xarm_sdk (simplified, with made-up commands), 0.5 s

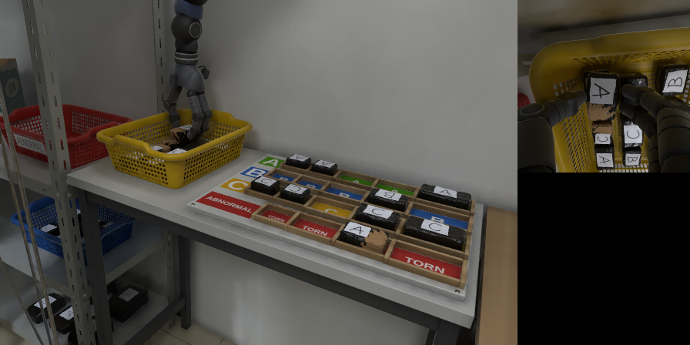R 652 20 60, 0 4 -100, -4 -100 -4, 53, tips 0 -39 177, 15 37 178, -15 37 178. Base. Camera -123 -772 398, 76 52 -39, 59 -81 5
arm.set_servo_cartesian([651.5, 19.6, 59.7, -177.7, 0.1, -2.5])
arm.set_gripper_position(295)
arm.move_thumb(0.0, -38.6, 176.6)
arm.move_index(15.2, 37.1, 177.8)
arm.move_middle(-15.2, 36.5, 178.0)
base.move(0.0, 0.0, 0.0)

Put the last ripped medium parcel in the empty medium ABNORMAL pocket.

arm.set_servo_cartesian([651.3, 17.5, 59.6, -179.7, 0.0, -2.5])
arm.set_gripper_position(169)
arm.move_thumb(0.0, -31.1, 175.6)
arm.move_index(15.2, 31.1, 177.6)
arm.move_middle(-15.2, 30.0, 177.0)
